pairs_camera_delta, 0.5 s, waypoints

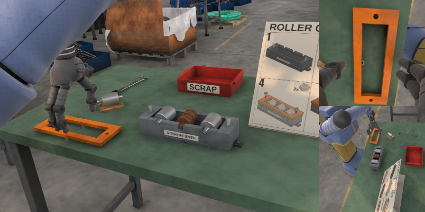R -241 26 938, 8 90 42, -49 40 -77, 108, tips 0 -66 177, 15 64 178, -15 64 178. Base. Camera 1306, -8 -90 -42

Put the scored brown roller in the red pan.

position x=+95 y=-44 z=-43 rotation rx=-0.1 ry=-0.8 rz=-0.5 grip=+1 thumb thumb_x=+0 thumb_y=+0 thumb_z=+0 index index_x=+0 index_y=+0 index_z=+0 middle middle_x=+0 middle_y=+0 middle_z=+0 | base forward=+0 left=+0 turn_left=+0.0
